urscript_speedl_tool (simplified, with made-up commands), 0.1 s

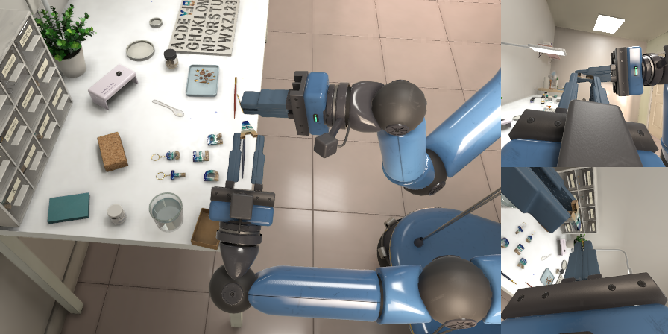R 3 504 475, -95 20 23, -21 -98 -3, 4. L 0 523 410, 10 -55 83, 100 4 -9, 24. Camera 798, 0 82 57, 100 -1 0

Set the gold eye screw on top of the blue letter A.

right: speedl(in_tool([0.011, 0.000, -0.002, 0.00, 0.00, 0.00]), a=5)
right: rq_move(242)
left: speedl(in_tool([0.000, 0.000, 0.000, 0.00, 0.00, 0.00]), a=5)
left: rq_move(254)
